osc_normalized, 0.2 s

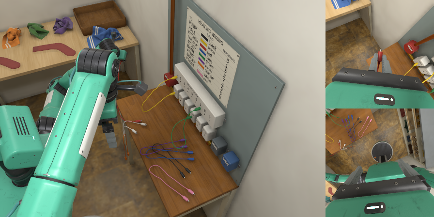R 348 5 1533, 0 0 -100, 0 -100 0, 110. L 376 767 1177, 25 57 -79, 91 -41 -1, 13. Base. Camera 417 -467 2110, 10 66 -74, 99 -16 -1

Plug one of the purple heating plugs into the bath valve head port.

[0.000, 0.000, 0.000, 0.000, 0.000, 0.000, -1.00, 0.000, 0.000, 0.000, 0.000, 0.000, 0.000, 0.99, 0.000, 0.000, 0.000]
